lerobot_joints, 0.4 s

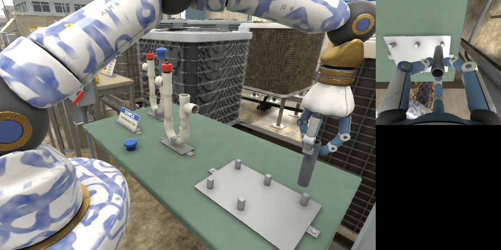R joints 4 55 -58 76 46 75 67, 508 -325 166, 0 0 -100, -65 -76 0, 21, tips 0 -18 146, 15 9 146, -17 10 146. Torso joints 542. Base. Camera 12 -348 413, 72 55 -43, 61 -79 1
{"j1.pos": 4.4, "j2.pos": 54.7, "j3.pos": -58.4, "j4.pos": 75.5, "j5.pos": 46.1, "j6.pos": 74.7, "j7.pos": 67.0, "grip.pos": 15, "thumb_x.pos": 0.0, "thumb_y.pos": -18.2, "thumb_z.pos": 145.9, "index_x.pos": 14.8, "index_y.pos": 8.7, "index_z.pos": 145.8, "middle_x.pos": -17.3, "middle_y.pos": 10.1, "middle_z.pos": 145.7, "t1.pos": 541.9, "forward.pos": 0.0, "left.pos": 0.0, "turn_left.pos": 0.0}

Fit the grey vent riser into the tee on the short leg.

{"j1.pos": -9.9, "j2.pos": 46.0, "j3.pos": -63.1, "j4.pos": 84.3, "j5.pos": 41.4, "j6.pos": 75.7, "j7.pos": 73.6, "grip.pos": 4, "thumb_x.pos": 0.0, "thumb_y.pos": -5.3, "thumb_z.pos": 139.6, "index_x.pos": -2.2, "index_y.pos": -0.6, "index_z.pos": 136.4, "middle_x.pos": -1.4, "middle_y.pos": 0.1, "middle_z.pos": 136.7, "t1.pos": 541.9, "forward.pos": -0.1, "left.pos": -0.1, "turn_left.pos": 0.0}
